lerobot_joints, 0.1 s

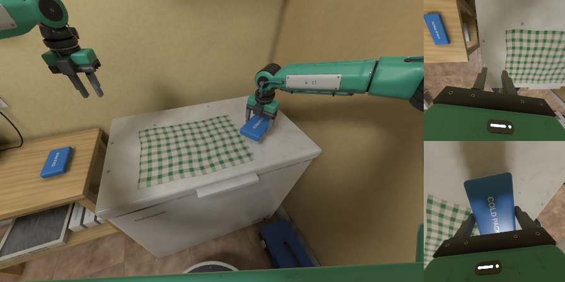R joints 109 35 -118 88 -78 74 -91, 665 -222 931, 5 -5 -100, -65 -76 0, 90. L joints 131 49 -122 88 115 -90 36, 618 360 1114, 2 0 -100, 6 -100 0, 34. Torso joints 575. Base. Camera 137 -2 1368, 70 -3 -71, -4 -100 0
{"right_j1.pos": 109.3, "right_j2.pos": 34.6, "right_j3.pos": -118.3, "right_j4.pos": 88.4, "right_j5.pos": -77.7, "right_j6.pos": 74.0, "right_j7.pos": -90.9, "right_grip.pos": 82, "left_j1.pos": 130.8, "left_j2.pos": 48.9, "left_j3.pos": -122.3, "left_j4.pos": 88.1, "left_j5.pos": 114.6, "left_j6.pos": -90.4, "left_j7.pos": 35.7, "left_grip.pos": 31, "t1.pos": 574.7, "forward.pos": 0.0, "left.pos": 0.0, "turn_left.pos": 0.0}

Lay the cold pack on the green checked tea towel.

{"right_j1.pos": 108.5, "right_j2.pos": 30.4, "right_j3.pos": -116.7, "right_j4.pos": 88.1, "right_j5.pos": -77.3, "right_j6.pos": 73.5, "right_j7.pos": -95.9, "right_grip.pos": 78, "left_j1.pos": 129.8, "left_j2.pos": 48.4, "left_j3.pos": -122.8, "left_j4.pos": 87.8, "left_j5.pos": 114.4, "left_j6.pos": -89.1, "left_j7.pos": 36.4, "left_grip.pos": 31, "t1.pos": 574.9, "forward.pos": 0.1, "left.pos": 0.0, "turn_left.pos": 0.0}
